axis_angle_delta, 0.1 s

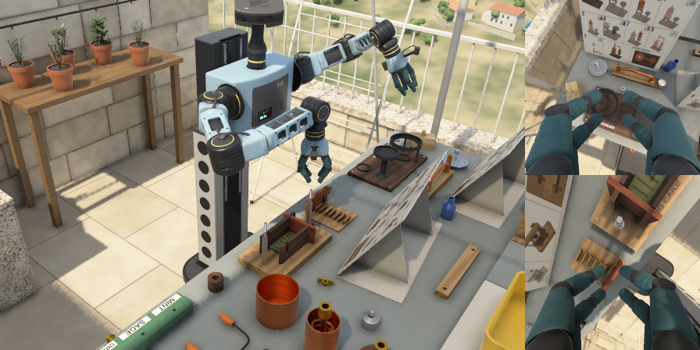R 390 -120 169, 7 2 -100, -84 -53 -7, 18, tips 19 -17 131, 19 17 131, -19 17 131, -19 -18 131. L 440 388 323, 51 21 -83, 31 -95 -5, 28, tips 19 22 131, 19 -22 131, -19 -22 131, -19 22 131. Base. Camera 1090 -1294 1008, -52 67 -53, 78 62 3

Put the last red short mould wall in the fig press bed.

right position: -1.4 4.9 -4.3; rotation: 0.02 0.14 -0.99 23.5; gripper: 1.8; thumb: 0.0 0.0 0.0; index: 0.0 0.0 0.0; middle: 0.0 0.0 0.0; ring: 0.0 0.0 0.0
left position: 0.0 0.0 0.0; rotation: -0.50 -0.71 -0.49 0.1; gripper: 2.8; thumb: 0.0 0.1 0.0; index: 0.0 0.0 -0.1; middle: 0.0 0.0 -0.1; ring: 0.0 0.0 -0.1
base: 0.0 0.0 0.0
